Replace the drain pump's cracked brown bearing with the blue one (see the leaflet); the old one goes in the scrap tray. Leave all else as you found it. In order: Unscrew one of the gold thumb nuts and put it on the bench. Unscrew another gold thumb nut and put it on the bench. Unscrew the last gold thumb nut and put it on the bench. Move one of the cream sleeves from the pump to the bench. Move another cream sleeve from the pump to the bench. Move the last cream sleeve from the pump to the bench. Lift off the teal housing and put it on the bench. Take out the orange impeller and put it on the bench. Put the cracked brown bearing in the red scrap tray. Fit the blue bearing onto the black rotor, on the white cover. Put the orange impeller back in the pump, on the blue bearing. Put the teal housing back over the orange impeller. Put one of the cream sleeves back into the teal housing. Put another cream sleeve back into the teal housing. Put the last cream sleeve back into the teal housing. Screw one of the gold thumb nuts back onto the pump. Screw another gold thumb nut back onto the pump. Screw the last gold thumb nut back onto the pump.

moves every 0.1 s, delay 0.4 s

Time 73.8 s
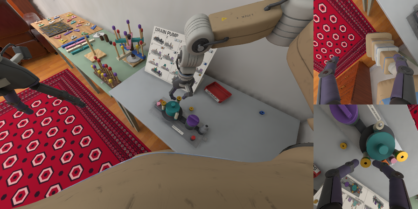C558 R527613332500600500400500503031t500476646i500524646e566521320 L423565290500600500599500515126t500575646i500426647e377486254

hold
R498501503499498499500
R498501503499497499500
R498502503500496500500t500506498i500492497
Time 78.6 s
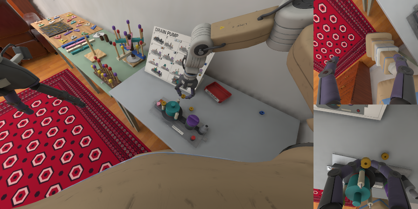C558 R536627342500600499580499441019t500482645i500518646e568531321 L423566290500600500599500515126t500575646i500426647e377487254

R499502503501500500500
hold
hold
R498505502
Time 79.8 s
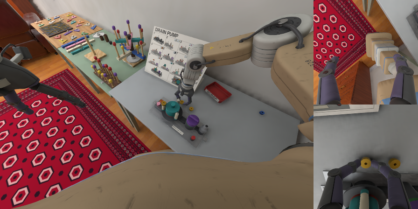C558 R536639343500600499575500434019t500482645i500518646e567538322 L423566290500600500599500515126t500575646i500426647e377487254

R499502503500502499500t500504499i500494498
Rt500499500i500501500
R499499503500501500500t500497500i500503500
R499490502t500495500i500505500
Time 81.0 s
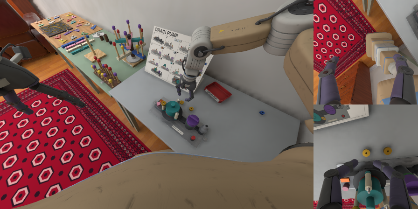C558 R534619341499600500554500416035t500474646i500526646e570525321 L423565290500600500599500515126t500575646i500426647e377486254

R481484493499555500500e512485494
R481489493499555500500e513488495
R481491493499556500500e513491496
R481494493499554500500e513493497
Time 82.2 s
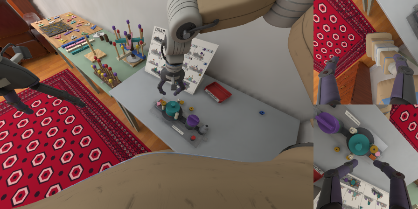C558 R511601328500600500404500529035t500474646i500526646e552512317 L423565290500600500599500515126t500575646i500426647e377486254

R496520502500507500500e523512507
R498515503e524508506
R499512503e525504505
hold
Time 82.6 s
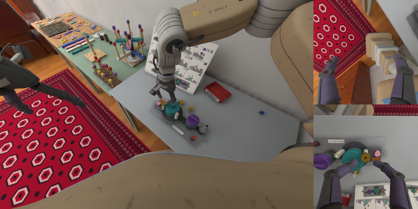C558 R507610326500600500431500573035t500474646i500526646e547518318 L423565290500600500599500515126t500575646i500426647e377486254

R498503503
hold
hold
R498502503500499499500t500505500i500495500
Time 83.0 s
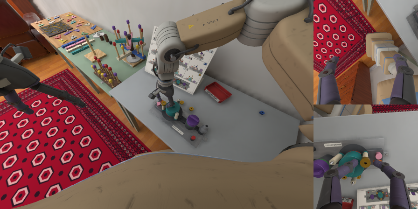C558 R507614326500600500432500573035t500474646i500526646e547521319 L423565290500600500599500515126t500575646i500426647e377486254

R498502503500498499500t500501500i500498500
R498502503500497500500t500506499i500490498
R498502503500497500500t500504500i500496500
Ri500497501
R498502503500497499500t500499500i500500501
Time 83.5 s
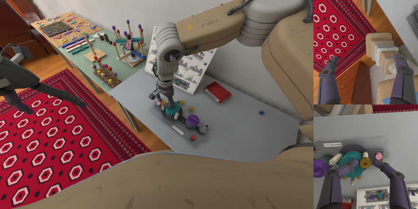C558 R506615325500600500431500572030t500477646i500523646e547521319 L423565290500600500599500515126t500575646i500426647e377486254

R498502503500495499500t500505498i500490497
R498502503500490500500t500512496i500481492
R498501503499473500500t500515494i500478490
R498501503499455500500t500514495
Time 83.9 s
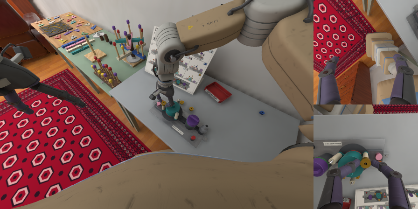C558 R506615325500600500428500569024t500479646i500520647e547521319 L423565290500600500599500515126t500575646i500426647e377486254

R498501503500446499500t500515495i500478491e520487500
R498501503500445499500
R498501503500445500500e519485499
R499501503500445500500
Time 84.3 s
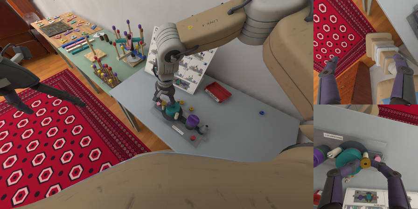C558 R506615325500600499407500537019t500481645i500517645e546520318 L423565290500600500599500515126t500575646i500426647e377486254

R499501503500446500500
R498501503500444499500e517485498
R498501503500445499500
R498501503500446499500
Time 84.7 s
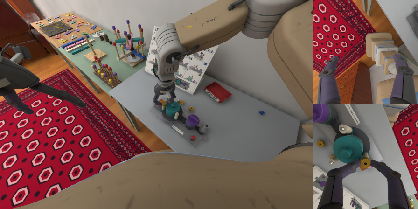C558 R506614325500600500409500458019t500482645i500517646e545515317 L423565290500600500599500515126t500575646i500426647e377486254

R498501504500446500500e521492502
R498501504500444500500e524495504
R498501504500444500500e523495504
R498501504500445499500e522494503
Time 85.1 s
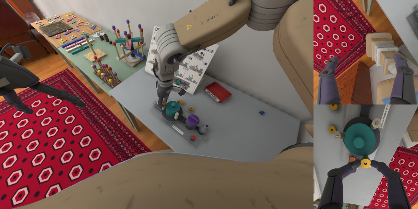C558 R506614325500600500469500405019t500481645i500517646e542511315 L423565290500600500599500515126t500575646i500426647e377486254

R498501504500445499500e522494503
R498501503500446500500e523494503
R498501503500445500500
R498501504500445500500e523495503
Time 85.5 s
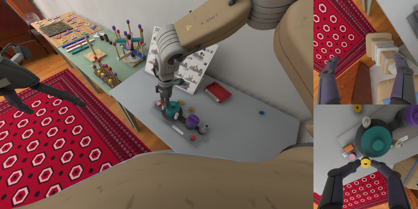C558 R506614325500600500550500413019t500482645i500517646e542512315 L423565290500600500599500515126t500575646i500426647e377487254

R498501503500446500500e524496504
R498501503500446500500e523496504
R498501503500445499500
R498501504500445499500e522495503
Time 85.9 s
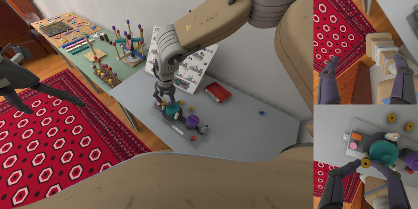C558 R506614325500600500597500477019t500482645i500518646e542511315 L423565290500600500599500515126t500575646i500426647e377486254

R498501503500446500500e524496504
R498501503500445500500e525497505
R498501503500445500500
R498501503500449500500
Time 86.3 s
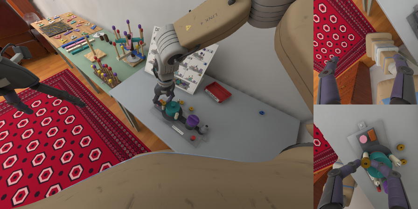C558 R506614325500600500584500555019t500482645i500518646e542511315 L423565290500600500599500515126t500575646i500426647e377486254

R498501503500468499500
R498501503500489499500
hold
hold
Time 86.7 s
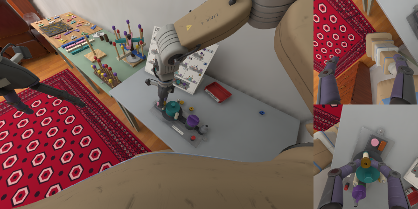C558 R506614325500600500519500598019t500482645i500517646e542510314 L423565290500600500599500515126t500575646i500426647e377486254

R498501503500502500500t500507497i500489496
R498501503500507500500t500501500i500499500
R498500503500526500500t500498500i500502500
R499499504500546499500t500496500i500504500
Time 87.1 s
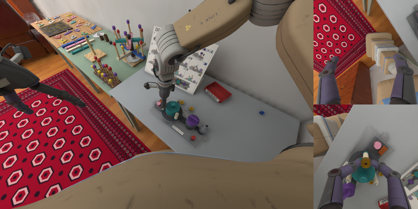C558 R506614325500600500509500600019t500482645i500517646e541510314 L423565290500600500599500515126t500575646i500426647e377486254

R499500504499556499500
R499501504500557500500
R499502503500559500500t500498500i500502500
R498502503500558499500
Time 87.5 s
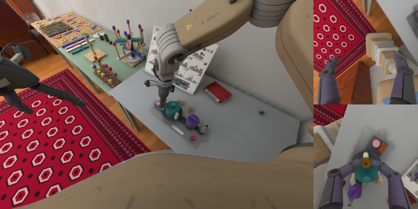C558 R506614325500600500545500589025t500479646i500521647e543511315 L423565290500600500599500515126t500575646i500426647e377486254

R498502503500558499500
R498502504500558500500
R498502504500558500500e528504506
R498502503500558499500
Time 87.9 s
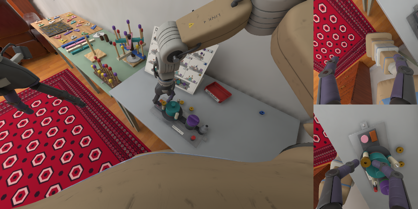C558 R507613325500600500597500524030t500476646i500523646e545516317 L423565290500600500599500515126t500575646i500426647e377486254

R498501503500558499500
R498502503500558499500
R498502503500558500500e525503504
R498502503500558500500e525498503
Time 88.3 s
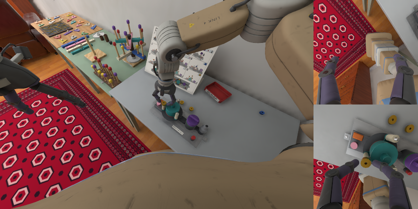C558 R506614325500600500581500442031t500476646i500523646e547520319 L423566290500600500599500515126t500575646i500426647e377487254

R498501503500558500500
R498502503500557500500e524498503
R498502503499558500500
R498502503499558500500e525497503
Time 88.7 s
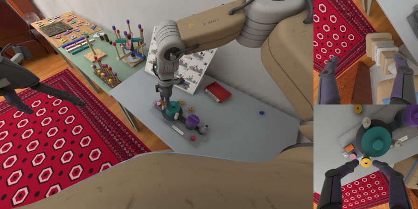C558 R506613325500600500508500400031t500476646i500523646e548522319 L423565290500600500599500515126t500575646i500426647e377486254

R498502504500559500500e525497503
R498501503500559499500e523494502
R498502503499559500500
R498502503500559500500e524498503
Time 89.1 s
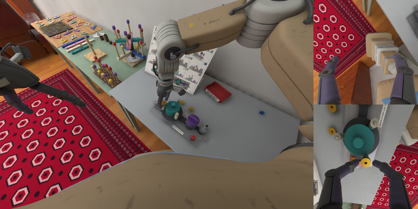C558 R507613325500600500431500428031t500476646i500523646e548522319 L423565290500600500599500515126t500575646i500426647e377486254

R498502503500558500500e525497503
R498502503500558500500
R498503503499558500500e524499503
R498504504499554500500
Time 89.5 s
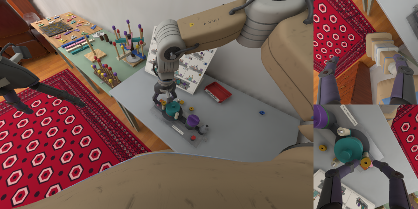C558 R507613326500600500400500507031t500476646i500523646e548522319 L423565290500600500599500515126t500575646i500426647e377486254

R498503503500534499500
hold
R498502503
R498502503500500500500
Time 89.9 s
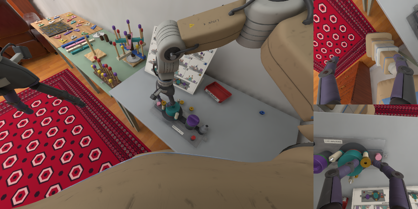C558 R507614325500600500438500579031t500476646i500523646e548523319 L423565290500600500599500515126t500575646i500426647e377486254

hold
R498502503
Rt500504500i500495500
R498502503499499500500
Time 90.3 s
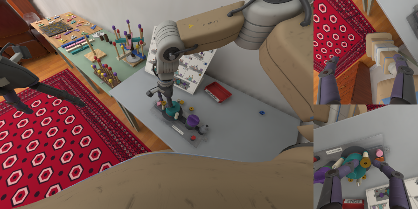C558 R507614326500600500448500585031t500476646i500523646e548523320 L423565290500600500599500515126t500575646i500426647e377486254

R498502502499498500500
R498502502500497499500t500504500i500496500
R498502503500496499500t500502499i500495498
R498502503500495500500t500508497i500486495
R498502503500490500500t500513495i500478491e523493502
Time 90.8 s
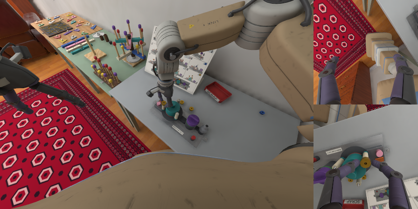C558 R507614325500600499447500585024t500479646i500520646e548524320 L423565290500600500599500515126t500575646i500426647e377486254

R498502503500472500500t500514494i500477490
R498501503500453500500t500514494i500477490
R498501503500445499500t500515494
R498501503500444499500e519488500
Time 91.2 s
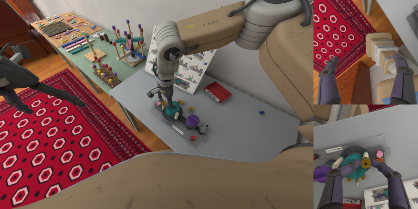C558 R507614325500600500441500581020t500481645i500518646e548523319 L423565290500600500599500515126t500575646i500426647e377486254

R498501503500443500500t500514495
R498501503500443500500e520485499
R498501503500443499500
R498501503500443499500
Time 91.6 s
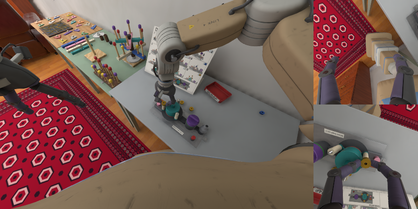C558 R506614325500600500403500526018t500482645i500517646e546519318 L423565290500600500599500515126t500575646i500426647e377486254

R498501503500442499500
R498501503500444500500e517484498
R498501503500442500500
R498501503500444500500
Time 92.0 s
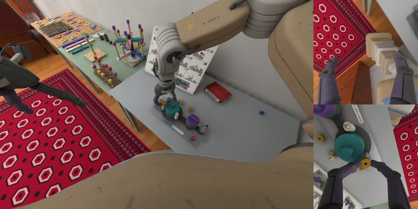C558 R506614325500600500417500444018t500482645i500517646e545515317 L423565290500600500599500515126t500575646i500426647e377486254

R498501503500444499500e521493502
R498501503500443499500e523496504
R498501503500442500500
R498501503500442500500e524496504
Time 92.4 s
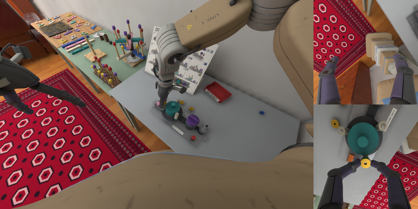C558 R506614325500600500487500401018t500482645i500517646e542511315 L423565290500600500599500515126t500575646i500426647e377486254

R498501503500444500500
R498501503500443500500e522495503
R498501503500443499500
R498501503500444499500e522497504
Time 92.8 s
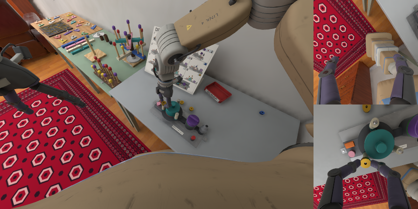C558 R506614325500600500566500425018t500482645i500517646e542511315 L423565290500600500599500515126t500575646i500426647e377487254

R498501503500443500500
R498501503500442500500e524495504
R498501503500443500500
R498501503500443500500e524496504
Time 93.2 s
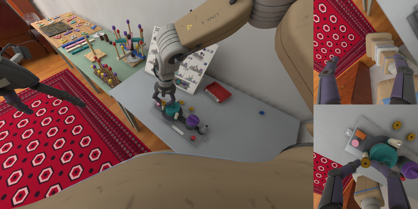C558 R506614325500600500600500499018t500482645i500517646e542511315 L423565290500600500599500515126t500575646i500426647e377486254

R498501503500442500500
R498501503500448500500
R498501503500466499500
hold
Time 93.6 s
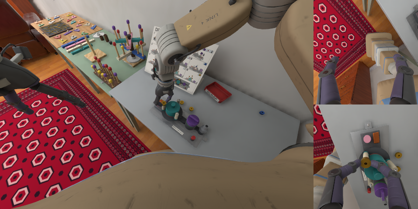C558 R506614325500600500566500575018t500482645i500517646e542511315 L423566290500600500599500515126t500575646i500426647e377487254

R498501503500498500500
hold
hold
R498501503500502499500t500511496i500483494
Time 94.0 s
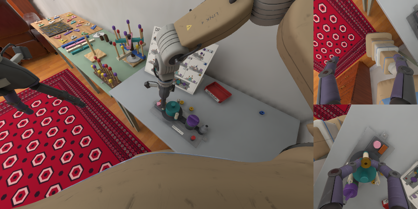C558 R506614325500600500511500599018t500482645i500517646e541510314 L423565290500600500599500515126t500575646i500426647e377486254

R498501503500507499500t500504499i500494498
R498500503500526500500t500499500i500501500
R498499503500546500500t500497500i500503500
R498500504500557500500t500496500i500503500
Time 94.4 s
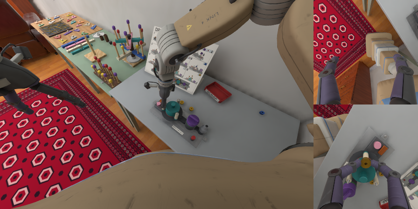C558 R506614325500600500511500599018t500482645i500517646e541510314 L423565290500600500599500515126t500575646i500426647e377486254

R499501504500558499500
R499501503500558499500
R499502503500557499500t500498500i500502500
R499502504500557500500
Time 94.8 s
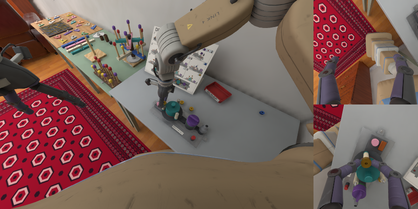C558 R506613325500600500555500583025t500480646i500521647e544512315 L423565290500600500599500515126t500575646i500426647e377486254

R498502504500558500500e528504506
R498502503500559500500t500499500
R498502503500559499500
R498502503499557499500
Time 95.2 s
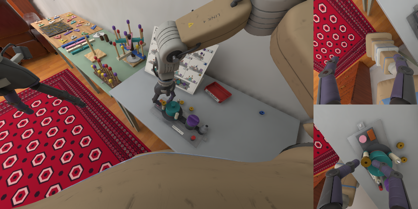C558 R507613325500600500599500513029t500477646i500523647e546517318 L423565290500600500599500515126t500575646i500426647e377486254

R498502503499557500500
R498502503500558500500
R498502503500558499500e524497503
R498502503500558499500
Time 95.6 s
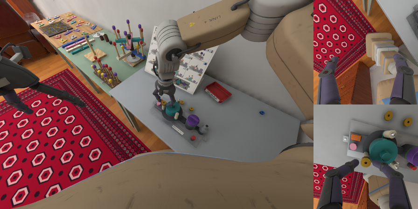C558 R507613325500600500574500433031t500476646i500524647e547520319 L423565290500600500599500515126t500575646i500426647e377486254

R498501503500558500500e523495502
R498502504500557500500
R498502503499557500500e525497503
R498502503499558500500e524497503
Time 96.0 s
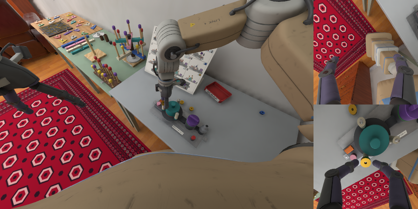C558 R506613325500600500497500400031t500476646i500524647e547522319 L423565290500600500599500515126t500575646i500426647e377486254

R497501503500558500500e524498503
R498502503500557499500e524498503
R498502503499557500500
R498502503500558500500e525497503
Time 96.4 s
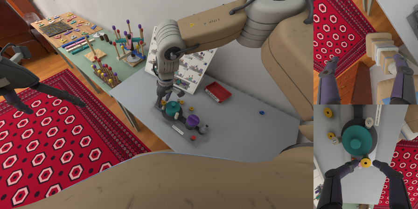C558 R507613325500600500422500437031t500476646i500524647e548522319 L423565290500600500599500515126t500575646i500426647e377486254

R498502504500558500500
R498503503500557500500e526502504
R498504503499553500500
R498504503499534499500
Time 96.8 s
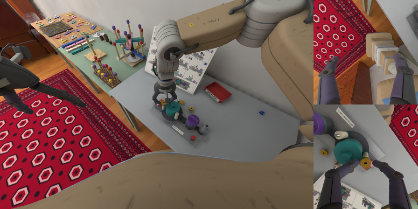C558 R506613325500600500402500519031t500476646i500524647e548522319 L423565290500600500599500515126t500575646i500426647e377486254

R498503504500512499500
R498502503500502500500
R498501503500500500500
hold
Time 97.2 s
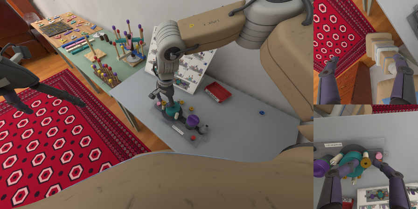C558 R507614325500600499444500583031t500476646i500524647e548524320 L423565290500600500599500515126t500575646i500426647e377486254

Rt500504500i500495500
R498502503500499499500
R498502503500498499500t500504500i500495500
R498502503500497500500t500504501i500495500
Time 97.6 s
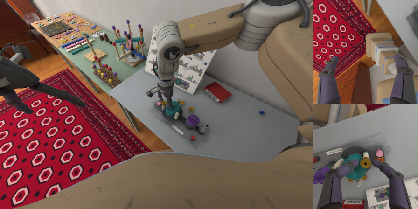C558 R507614325500600500448500586031t500476646i500524647e548524320 L423565290500600500599500515126t500575646i500426647e377486254

R498502503500496500500t500501500i500496499
R498502503500495499500t500507497i500488495
R497502503500490499500t500513494i500480491
R497501503500472500500t500515493i500477489
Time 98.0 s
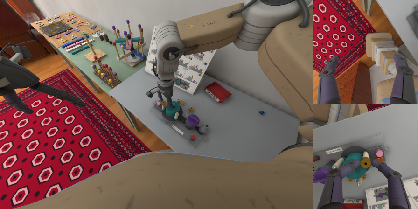C558 R507614325500600500446500584022t500480646i500519647e548524320 L423565290500600500599500515126t500575646i500426647e377486254

R498501502500453500500t500515494i500477490
R498501502500446499500e523487501
R498501503499443499500
R498501503499443499500
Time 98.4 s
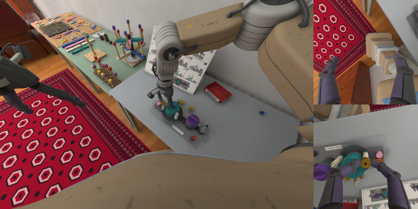C558 R507614325500600500429500570018t500482645i500517646e548524320 L423565290500600500599500515126t500575646i500426647e377486254

R498500503500443499500e521486500
R498501503500443499500
R498501503499442499500
R498501503499443499500e520485499
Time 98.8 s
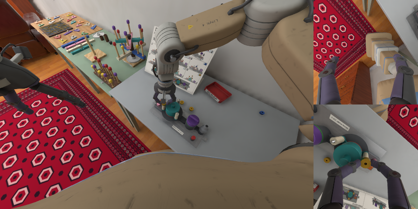C558 R507614325500600500400500495018t500482645i500517646e547520319 L423565290500600500599500515126t500575646i500426647e377486254

R498501503500444500500
R498500503500444500500
R498500503500442499500e517484498
R498501503500443499500
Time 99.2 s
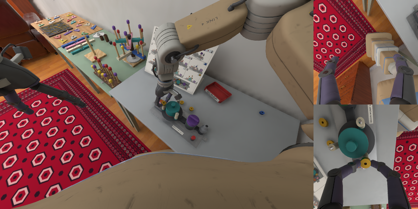C558 R506614325500600500439500421018t500482645i500517646e544516317 L423565290500600500599500515126t500575646i500426647e377486254

R498501503500443500500
R498500503500444500500e522490501
R498501503500444499500e524496504
R498501504500442499500
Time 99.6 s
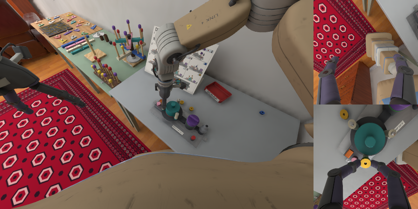C558 R506614325501600500519500402018t500482645i500517646e542512315 L423565290500600500599500515126t500575646i500426647e377486254

R498500504500442499500e524495504
R498500503500444500500
R498501503500443500500e523494503
R498501503500443499500
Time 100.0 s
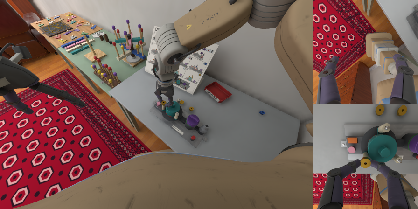C558 R506614325500600500586500449018t500482645i500517646e542511314 L423565290500600500599500515126t500575646i500426647e377486254

R498501503500443499500e522494503
R498500503500443499500e524495504
R498500503499443500500e525497505
R498501503499443500500
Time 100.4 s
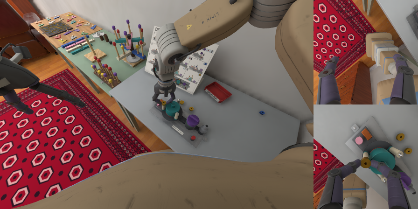C558 R506614325500600500595500530018t500482645i500517646e541510314 L423565290500600500599500515126t500575646i500426647e377486254

R498501503500447500500
R498500503500467499500
R498501503500488499500
hold
